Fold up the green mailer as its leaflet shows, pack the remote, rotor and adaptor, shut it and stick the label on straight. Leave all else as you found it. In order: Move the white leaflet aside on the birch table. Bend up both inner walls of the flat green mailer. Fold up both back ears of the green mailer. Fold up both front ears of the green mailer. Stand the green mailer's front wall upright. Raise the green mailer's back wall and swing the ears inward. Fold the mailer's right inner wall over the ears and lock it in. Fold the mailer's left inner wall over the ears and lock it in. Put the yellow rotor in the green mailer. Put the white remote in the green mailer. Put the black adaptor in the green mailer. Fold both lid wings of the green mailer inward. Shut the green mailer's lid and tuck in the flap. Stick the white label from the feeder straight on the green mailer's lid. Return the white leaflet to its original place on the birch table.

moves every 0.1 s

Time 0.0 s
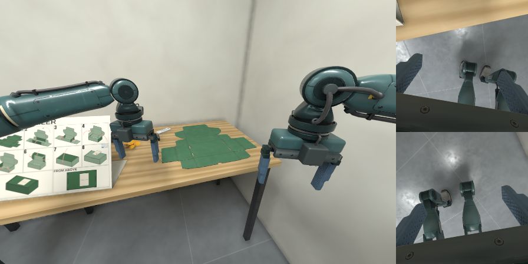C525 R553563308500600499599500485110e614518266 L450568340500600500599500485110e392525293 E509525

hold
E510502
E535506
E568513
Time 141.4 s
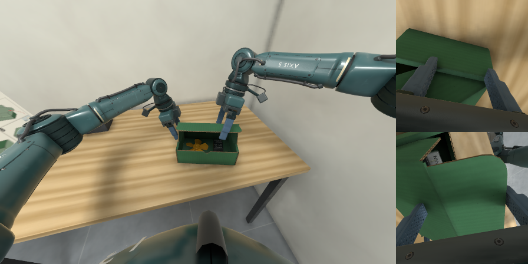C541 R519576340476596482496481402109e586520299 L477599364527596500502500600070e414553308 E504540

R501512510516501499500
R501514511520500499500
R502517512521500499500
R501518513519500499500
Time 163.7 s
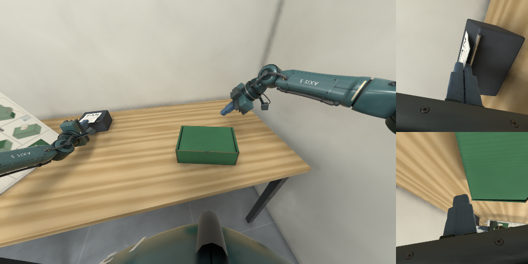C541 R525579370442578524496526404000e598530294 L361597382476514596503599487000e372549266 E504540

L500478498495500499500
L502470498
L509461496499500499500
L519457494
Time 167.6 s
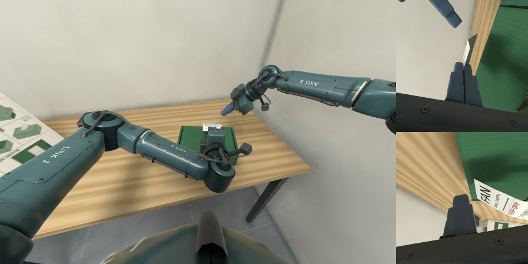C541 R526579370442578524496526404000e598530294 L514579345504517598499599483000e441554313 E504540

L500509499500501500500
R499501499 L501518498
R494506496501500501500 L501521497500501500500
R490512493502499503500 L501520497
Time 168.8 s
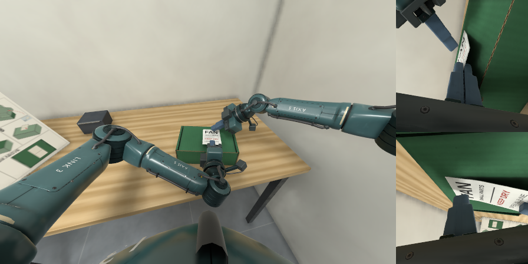C541 R515595363434571526496530405000e600539294 L514595344506517598499599483000e442563311 E504540

R500512500
R500511500e499503501
R500507500e500501501
Re499501501
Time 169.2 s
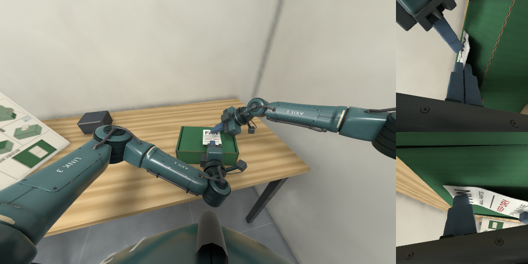C541 R515597364434570526495531405000e600541294 L514595344506517598499599483000e442564311 E504540

hold
hold
L500497500500501500513
R501507500 L500495500
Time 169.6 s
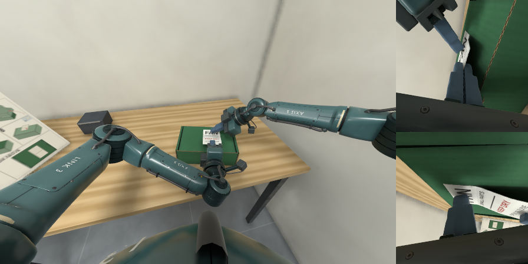C541 R515597364434570526495531405000e600541294 L514595344506517598499599483005e442563311 E504540

L500496500
hold
hold
L499499498
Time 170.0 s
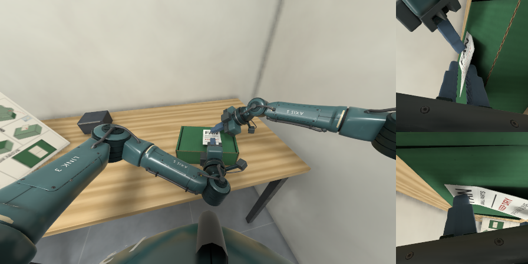C541 R515597364434570527495531405000e600541294 L514594344507517598499599483013e442563311 E504540

L499497490e503497501
L499496483
L498495480
R500505499 L494493481
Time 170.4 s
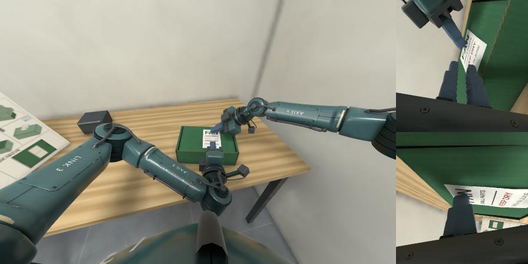C541 R515597364434570526495531405000e600541294 L513592336507517598499599483013e443562311 E504540

R500497499 L483488486
R500489497 L471483492500499500540
R499487487 L463479497500499500540e466482502
R499492476 L459478501500500500540e459478499
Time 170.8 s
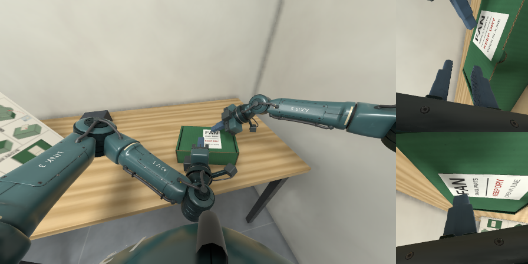C541 R515594359434571526496531405000e601538293 L500584333506518598499598482033e434558311 E504540

R499501476 L459480508500500500532e453478495
R499508483 L459482513e450478490
R500513492500500500500 L459482515
R500515498 L462482514
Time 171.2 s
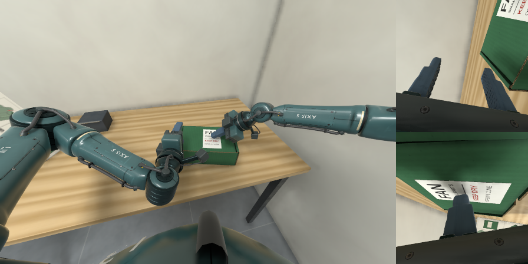C541 R515597353434571526495531405000e604536291 L482575338506518598499598482060e412548307 E504540

R500511499 L469485512
R500505499 L477490509
R500497499 L488495506
R500488497e500488499
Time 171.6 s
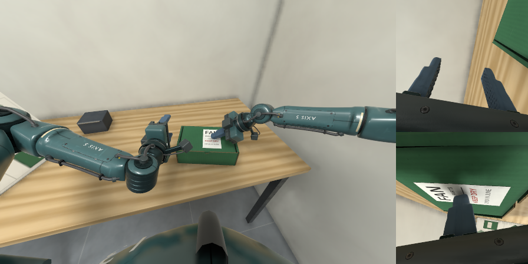C541 R515596353434571526495531405000e605537290 L474571341506518598499598482060e399544300 E504540

R499486487 L500500500
R499492477
R499502478
R499509485
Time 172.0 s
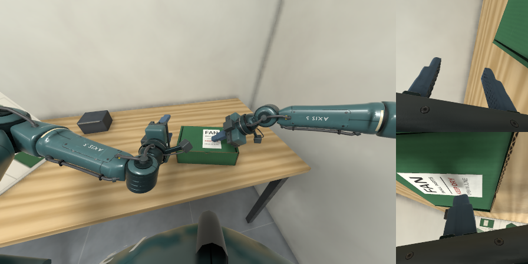C541 R514594345434571526495531405000e607532288 L474571341506517598499598483060e399544300 E504540

R499513493
R500515498
R500511500
hold
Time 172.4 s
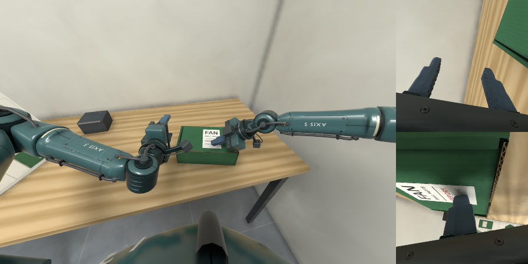C541 R514598344434570527495531405000e607533288 L474572341506517598499598483060e399544300 E504540

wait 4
L500501502
hold
hold
hold
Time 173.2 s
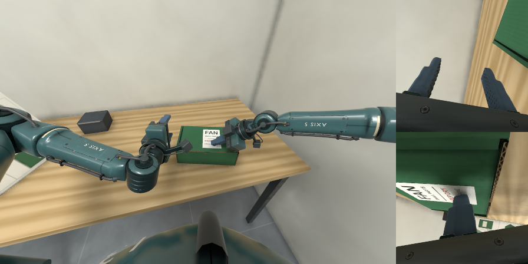C541 R514598344434570527495531405000e607533288 L474572341506517598499598483060e399544300 E504540

R501491499 L491497502496500494510e485494490
R504477498499500498540e500494498 L481492504492500487500e469489476
R520469492499501494540e511476485 L472487505488501480500e455488459
R540472483497503489540 L467485505485501476500
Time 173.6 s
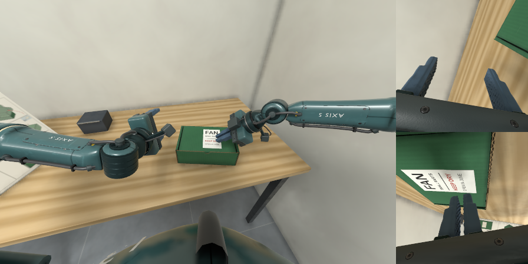C541 R521589341439575526496530405011e610528284 L465568343512529595520593469070e387540290 E504540

R550477479496504486540 L465485504484501474500
R554483477495504485540 L465484505483501473500
R555484477494504485540 L465483505482500474500
R556483476494504485540e517488466 L465483504481498475500
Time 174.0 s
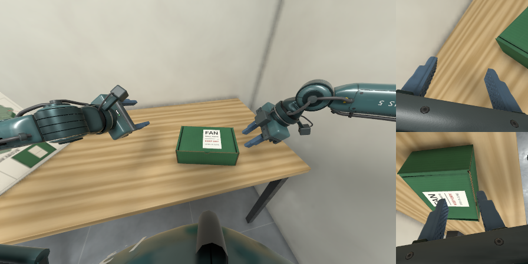C541 R544580332458588523496524403047e620520270 L449561345526545585553567448070e370538264 E504540

R555483476494503484537 L465483504480496476500
R553484477495503485500 L465484504479496477500
R544487482496503488500 L465484504478495478500
R532490487496502491500 L466483503477495479500
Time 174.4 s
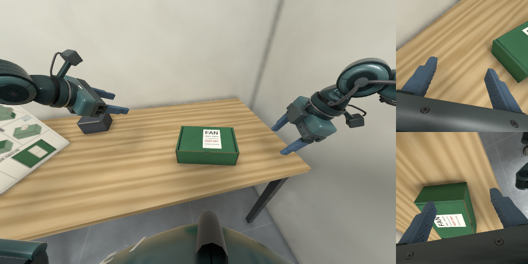C541 R564574323477595519495519402079e626518257 L433553347538559571574527438070e367538251 E504540

R518495493498501494500 L466483503476494480500
L465483503476493481500
L466483503475492483500
R500500500499500500500 L465483503474491485500
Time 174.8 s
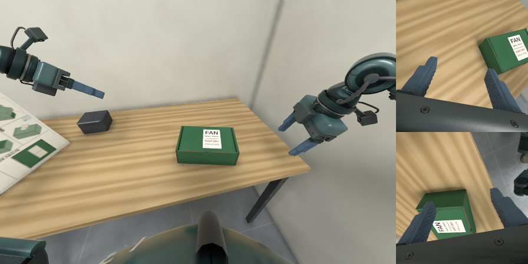C541 R567573322480596518496518402079e627518255 L417545349549570552582483446070e368537254 E504540

L465483503474490486500e507486520
L467483503475491487500
L473485502480493490500
L481491502486494493500
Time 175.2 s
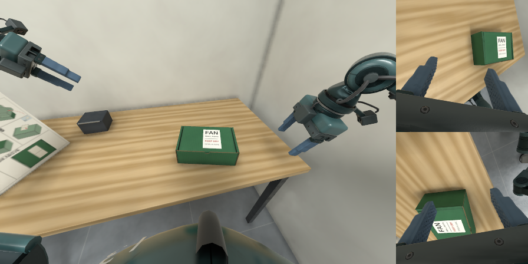C541 R567573322480596518495517402079e627518255 L404538350557575534582453467070e371531263 E504540

L490496502493497496500
L497499501498499499500
hold
hold
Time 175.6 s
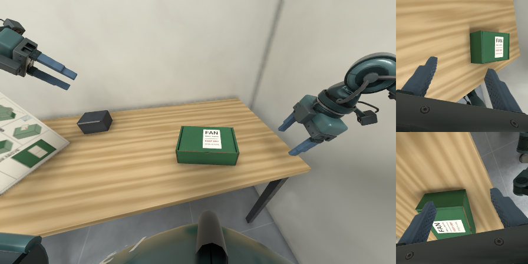C541 R567573322480596518495517402079e627518255 L403538350558575532581450470070e372530265 E504540

hold
B500502500
B500505501
B500508502
B500511503
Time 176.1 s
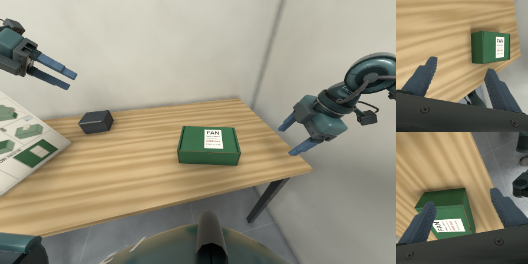C541 R567573322480596518496517402079e627518255 L403538350558575532581450470070e372530265 E504540

B499514503
B498518504
B498521505
B498523505
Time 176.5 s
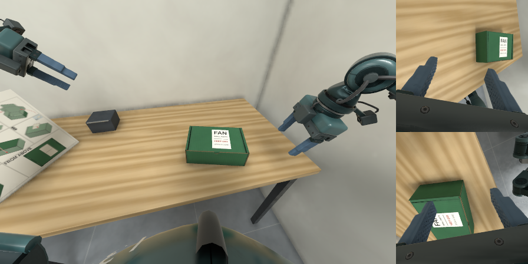C541 R567573322480596518495517402079e625518255 L403538350558575532581450470070e370530265 E504540

B498525505
B498528506
B498530507
B498532507
